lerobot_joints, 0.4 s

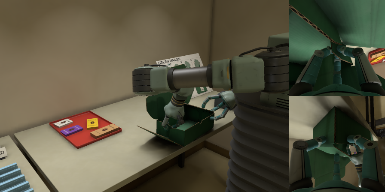R joints 33 52 -62 130 43 -56 -14, 446 -106 870, 56 56 -61, -41 82 39, 63, tips 0 -39 146, 34 19 146, -35 20 146. L joints 81 29 -106 107 80 -86 27, 516 113 831, 34 2 -94, -6 100 0, 0, tips 0 8 145, 1 -5 145, -8 -2 145. Torso joints 381. Base. Camera -221 874 1367, 72 -61 -33, -65 -76 -3
{"right_j1.pos": 33.2, "right_j2.pos": 51.9, "right_j3.pos": -61.8, "right_j4.pos": 130.4, "right_j5.pos": 42.8, "right_j6.pos": -55.5, "right_j7.pos": -14.2, "right_grip.pos": 44, "right_thumb_x.pos": 0.0, "right_thumb_y.pos": -39.5, "right_thumb_z.pos": 145.5, "right_index_x.pos": 33.8, "right_index_y.pos": 18.7, "right_index_z.pos": 145.8, "right_middle_x.pos": -35.0, "right_middle_y.pos": 20.0, "right_middle_z.pos": 145.5, "left_j1.pos": 80.7, "left_j2.pos": 28.5, "left_j3.pos": -106.4, "left_j4.pos": 107.1, "left_j5.pos": 79.5, "left_j6.pos": -86.1, "left_j7.pos": 26.6, "left_grip.pos": 0, "left_thumb_x.pos": 0.0, "left_thumb_y.pos": 8.3, "left_thumb_z.pos": 144.9, "left_index_x.pos": 0.8, "left_index_y.pos": -5.4, "left_index_z.pos": 144.5, "left_middle_x.pos": -8.3, "left_middle_y.pos": -2.4, "left_middle_z.pos": 145.0, "t1.pos": 380.9, "forward.pos": 0.0, "left.pos": 0.0, "turn_left.pos": 0.0}

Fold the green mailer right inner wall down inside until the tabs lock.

{"right_j1.pos": 43.1, "right_j2.pos": 45.4, "right_j3.pos": -66.2, "right_j4.pos": 130.2, "right_j5.pos": 59.3, "right_j6.pos": -81.2, "right_j7.pos": -0.9, "right_grip.pos": 42, "right_thumb_x.pos": 0.0, "right_thumb_y.pos": -39.3, "right_thumb_z.pos": 145.6, "right_index_x.pos": 31.6, "right_index_y.pos": 17.9, "right_index_z.pos": 145.5, "right_middle_x.pos": -32.2, "right_middle_y.pos": 18.4, "right_middle_z.pos": 145.3, "left_j1.pos": 79.3, "left_j2.pos": 28.4, "left_j3.pos": -106.6, "left_j4.pos": 105.7, "left_j5.pos": 79.1, "left_j6.pos": -84.8, "left_j7.pos": 25.3, "left_grip.pos": 16, "left_thumb_x.pos": 0.0, "left_thumb_y.pos": -12.4, "left_thumb_z.pos": 132.0, "left_index_x.pos": -21.6, "left_index_y.pos": 12.5, "left_index_z.pos": 122.7, "left_middle_x.pos": 18.5, "left_middle_y.pos": 11.0, "left_middle_z.pos": 124.4, "t1.pos": 380.4, "forward.pos": -0.1, "left.pos": 0.0, "turn_left.pos": 0.0}
